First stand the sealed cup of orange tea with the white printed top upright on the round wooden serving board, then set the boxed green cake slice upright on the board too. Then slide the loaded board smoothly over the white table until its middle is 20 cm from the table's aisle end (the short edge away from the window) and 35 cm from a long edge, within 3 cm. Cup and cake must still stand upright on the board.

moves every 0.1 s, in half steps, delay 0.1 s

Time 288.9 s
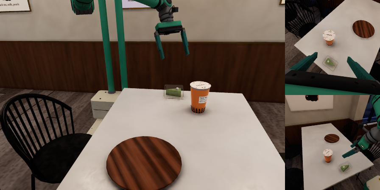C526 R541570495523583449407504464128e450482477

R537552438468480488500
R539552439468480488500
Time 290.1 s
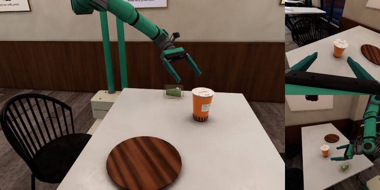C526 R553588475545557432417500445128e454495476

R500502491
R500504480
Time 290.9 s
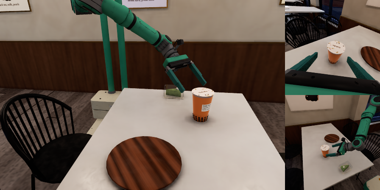C526 R556595454545557432416500445122e450500474

R530550448e515542507
R528550453500500500497e518544508
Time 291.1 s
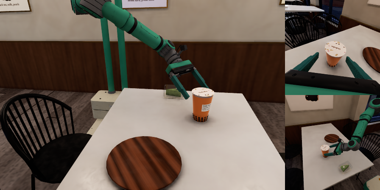C526 R560601448545558432417500445116e451504475

R524542462e518538508
R520534472e514530508
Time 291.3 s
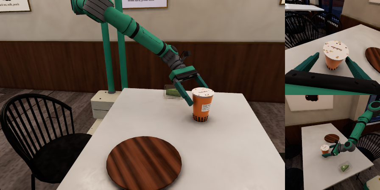C526 R563606443545558432416499445113e453508476

R515524481e510522507
R508516486e506514505
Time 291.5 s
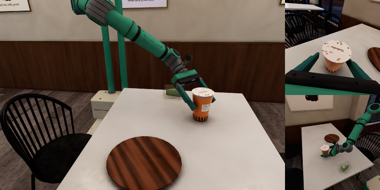C526 R564609441545558432417500445113e455511477

R505506494
hold
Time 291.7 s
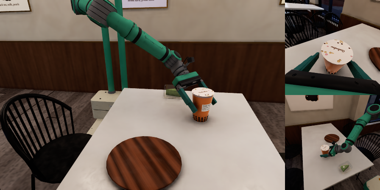C526 R565610440545558432417500445113e455512477

hold
R498500499500500500460
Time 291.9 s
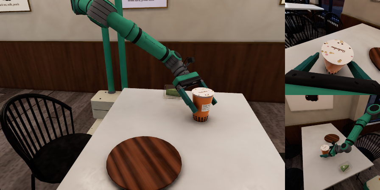C526 R565610440545557432417500445113e455512477

R498500499500500500460
R500500500500500500470
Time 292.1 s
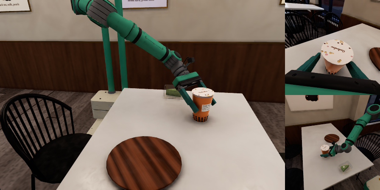C526 R565610440545558432417500445079e455512477

hold
hold
R500500500500500500492
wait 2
R500490500
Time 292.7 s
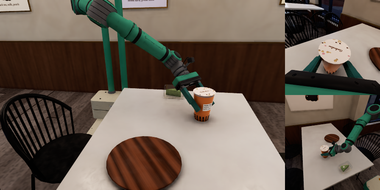C526 R565610440545557432417500445079e455512477

R500476500
R496452494498504499500
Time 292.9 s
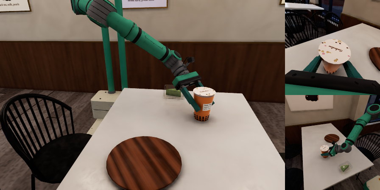C526 R565608440545558432417500445079e455510477

R489438486e488454492
R477442469501504498500e476452489
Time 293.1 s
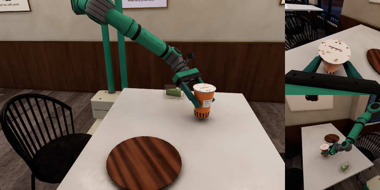C526 R564601439544557431416499446079e453506476

R463458450501506498500e465466484
R449478433500506500500e457482483
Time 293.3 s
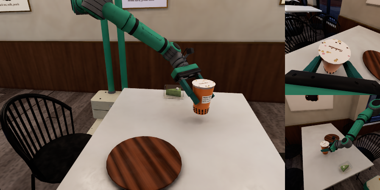C526 R560597433543557430414500448079e450502474

R439492422500506500500e451490482
R434498413500506500500e448496483
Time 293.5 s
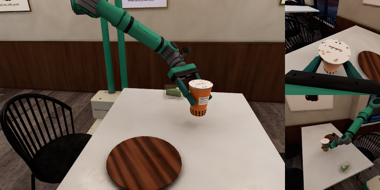C526 R553596425541558429413500450079e444501472

R434498413498506499500e452498485
R433498415498508499500e455498488
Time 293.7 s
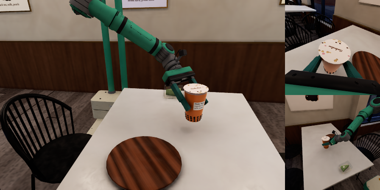C526 R546597415539557428412500452079e439501470

R433498415500508500500e457498489
R433498415500506500500e460498491
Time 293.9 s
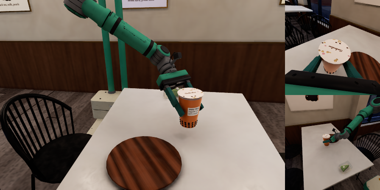C526 R539597405537558427411500455079e434501469

R433496415498506499500e462500491
R438498419500506500500e466504493
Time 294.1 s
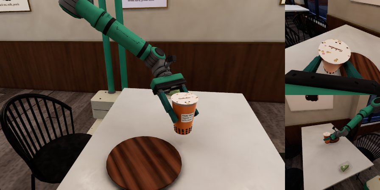C526 R532597395535557426410500457079e430501468

R442502425e461518493
R447504434e459530494
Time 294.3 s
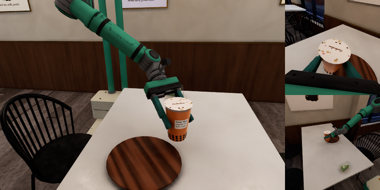C526 R525597386534558426409500458079e426502468

R455506444
R469502462498500499500
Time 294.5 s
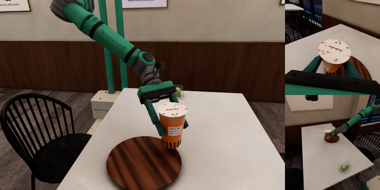C526 R520598380534558426409500458079e422505467

R481500478
R492500490
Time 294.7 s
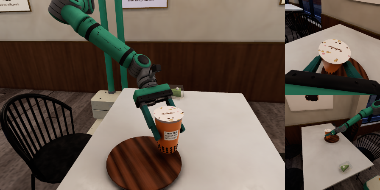C526 R518599377534557426409500458079e420506467

hold
hold
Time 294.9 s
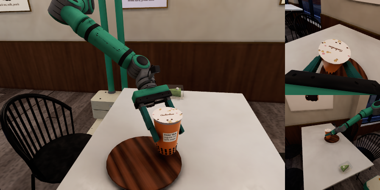C526 R518599376534557426409500458079e420507467

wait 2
R497504501
R497514503
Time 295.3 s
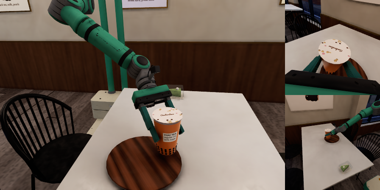C526 R518599376534557426409500458079e420507467

R494522504
R494526504e502518501
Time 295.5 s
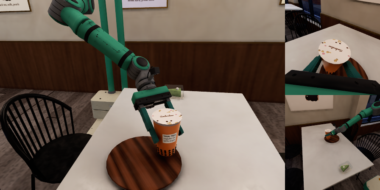C526 R517601377534557426409500458079e420509467

R495524502
R499516502500500500531
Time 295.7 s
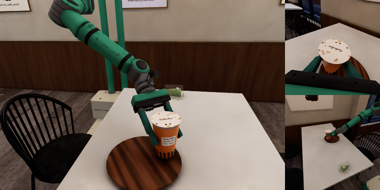C526 R517605377534557426409500458079e420511467

R500506500
hold
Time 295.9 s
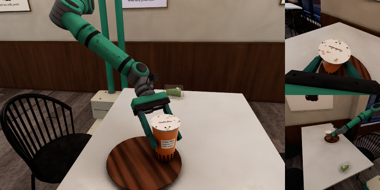C526 R517606377534557425409500458102e420512467

R499504502
hold
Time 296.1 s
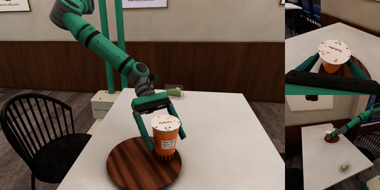C526 R517606377534557425409500458110e420512467

hold
hold
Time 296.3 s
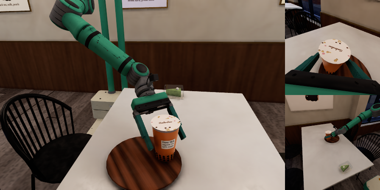C526 R517606377534557426409500458110e420512467

R496496509502500501500
R490490522504500502506
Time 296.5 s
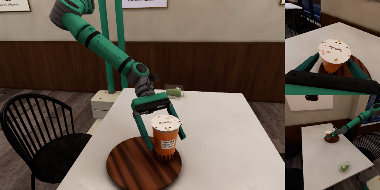C526 R516606378534558426409500458110e420511467

R481482537505500502500
R475474555507500503507e467448496
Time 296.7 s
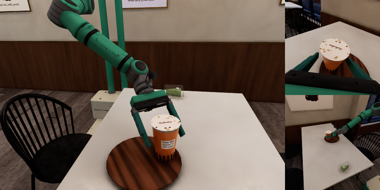C526 R514604382534559427409500458116e416508467

R469468574511500505500e463432499
R466466588513500506505e460428501
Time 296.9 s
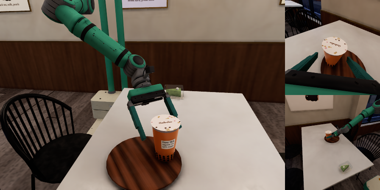C526 R511600390533562429409500458123e412501466

R477474599511496505500e463440503
R491486606509488504500e470456504
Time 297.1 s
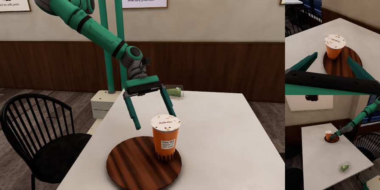C526 R508597401533566432410500457128e408494467

R508498607505480502500
R521504608502472501500e455518502
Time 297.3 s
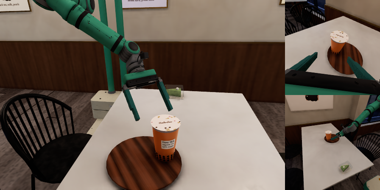C526 R509597413537567436413500450128e404492467

R524508610500468500500e452534500
R525508608501468498500e451546502
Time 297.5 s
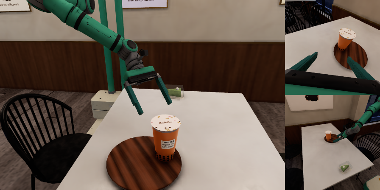C526 R511597425544567440420500440128e399496467

R527508609501468498500e459546503
R523508607499468497500e457558507
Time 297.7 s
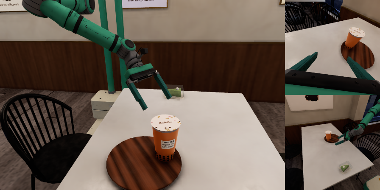C526 R514598437551567446428500431128e394501467

R524506610499468497500e454574510
R523506609501468498500e459576512
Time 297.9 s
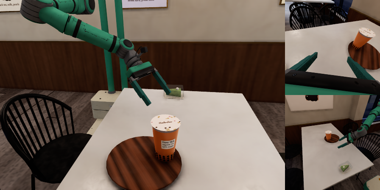C526 R516599450558566453436500423128e389509468

R524508610501468498500e464580516
R524508610499468497500e467590520
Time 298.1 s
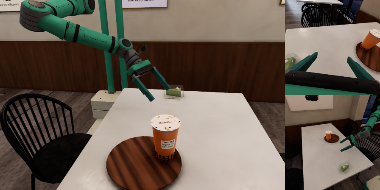C526 R519600462563566460446500416128e386517470

R522508611499468497500e470594526
R522506611499468497500e478592529
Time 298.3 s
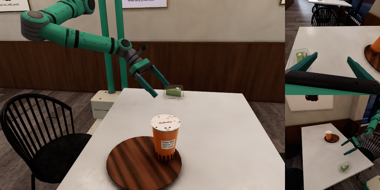C526 R521601474568566468457500410128e383528472

R523508609501468498500e488576525
R521508608501470498500e498564523
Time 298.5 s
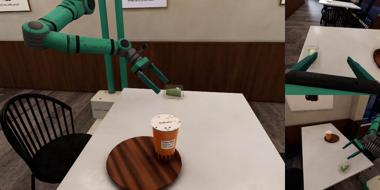C526 R523601487572565476469500405128e381537475

R518506596499474497500e502552519
R514504579501478498500e503544517
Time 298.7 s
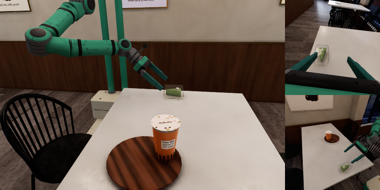C526 R525602498575564483478500402128e382543477

R509504552500484500500e504528511
R506502531500490500500e503510503
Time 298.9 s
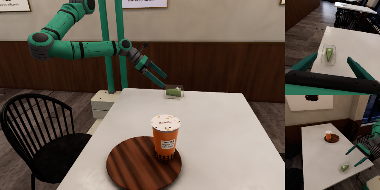C526 R526602504576564488485500401128e382546479

R502500514
R502500505
